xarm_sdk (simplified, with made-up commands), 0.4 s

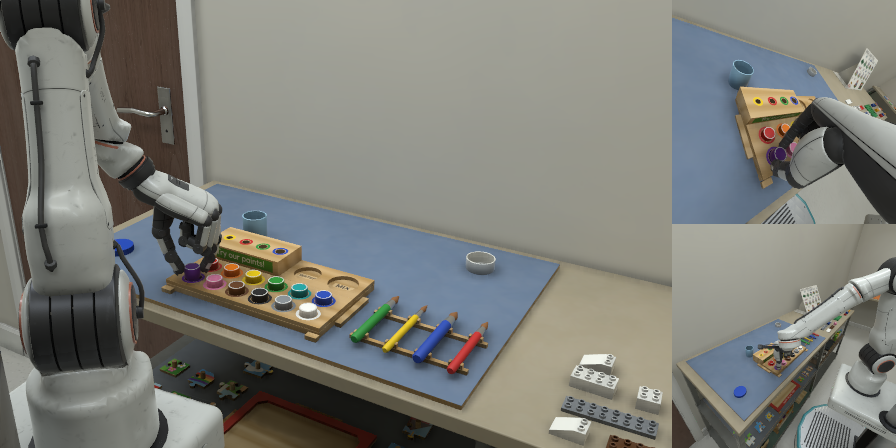R 494 152 58, -1 0 -100, 58 -81 -1, 12, tips 21 42 176, 22 88 178, 10 64 89, -15 60 80, -31 59 72. Base. Camera -509 -580 677, 84 37 -41, 41 -91 1
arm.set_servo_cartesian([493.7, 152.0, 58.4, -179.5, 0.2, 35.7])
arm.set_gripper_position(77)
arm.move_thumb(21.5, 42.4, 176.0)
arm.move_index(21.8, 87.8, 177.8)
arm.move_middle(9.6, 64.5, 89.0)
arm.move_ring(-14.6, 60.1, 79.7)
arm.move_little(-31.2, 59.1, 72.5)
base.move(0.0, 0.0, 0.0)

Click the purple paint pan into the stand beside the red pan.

arm.set_servo_cartesian([493.8, 152.0, 53.3, -179.5, 0.3, 35.8])
arm.set_gripper_position(0)
arm.move_thumb(22.5, 52.4, 174.0)
arm.move_index(22.8, 77.8, 175.8)
arm.move_middle(9.6, 64.5, 88.9)
arm.move_ring(-14.9, 60.2, 79.7)
arm.move_little(-30.4, 58.6, 73.1)
base.move(0.1, 0.0, 0.0)
